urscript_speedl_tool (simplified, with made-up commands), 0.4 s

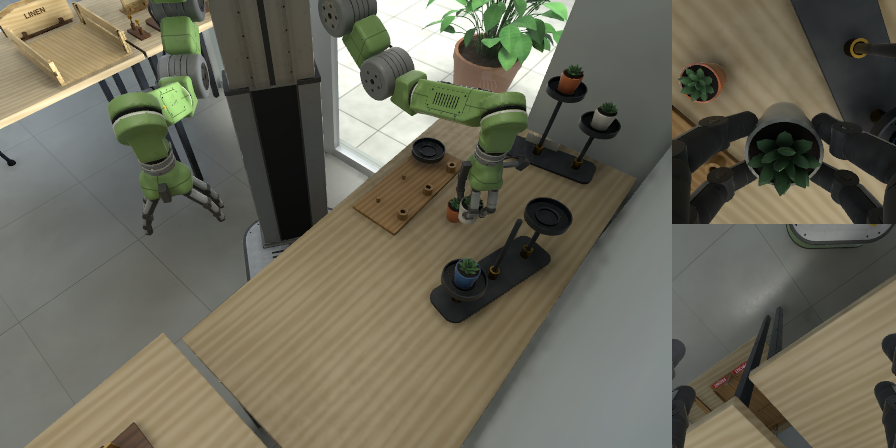R -334 689 567, 0 100 0, 97 0 22, 126, tips 18 -74 147, 18 74 147, -18 74 147, -18 -74 147. L 294 751 640, 0 100 0, 6 0 -100, 34, tips 19 25 146, 18 -25 146, -18 -24 146, -18 24 146. Base. Camera 930, -2 79 62, 100 2 0

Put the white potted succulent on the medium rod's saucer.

right: speedl(in_tool([0.000, 0.001, 0.000, 0.00, 0.00, 0.00]), a=5)
right: rq_move(0)
right: set_thumb([0.000, 0.000, 0.000])
right: set_index([0.000, 0.000, 0.000])
right: set_middle([0.000, 0.000, 0.000])
right: set_ring([0.000, 0.000, 0.000])
left: speedl(in_tool([0.177, 0.029, -0.130, 0.00, 0.00, 0.00]), a=5)
left: rq_move(216)
left: set_thumb([0.000, 0.000, 0.000])
left: set_index([0.000, 0.000, 0.000])
left: set_middle([0.000, 0.000, 0.000])
left: set_ring([0.000, 0.000, 0.000])
set_base([0.000, 0.000, 0.000])
